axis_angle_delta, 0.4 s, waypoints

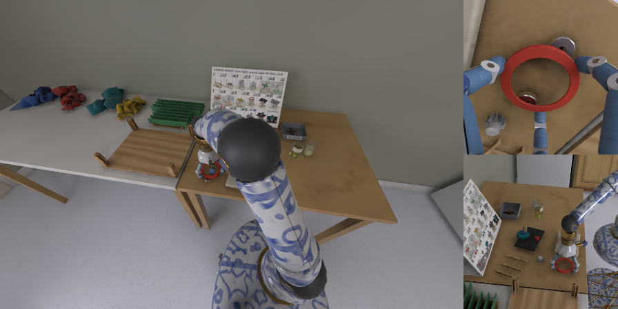R 409 301 24, -1 0 -100, 15 99 0, 89, tips 0 -53 146, 45 26 147, -46 26 147. Base. Camera 16 160 624, 63 7 -77, 11 -99 0

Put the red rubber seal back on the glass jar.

position: 0.1 -0.1 2.7; gripper: 7.4; thumb: 0.0 0.7 0.0; index: -1.1 -0.6 -0.1; middle: 1.2 -0.6 -0.1
base: 0.0 0.0 0.0
